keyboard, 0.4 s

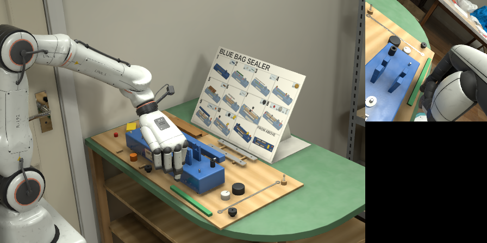R -75 886 1459, 0 100 0, 60 0 -80, 0, tips 29 62 130, 23 80 180, 9 62 106, -14 57 94, -32 55 85. Base. Camera 960, -2 44 90, 100 5 0

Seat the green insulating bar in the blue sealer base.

> z96 thumb -6 -65 22 index 1 42 -7 little 1 1 0
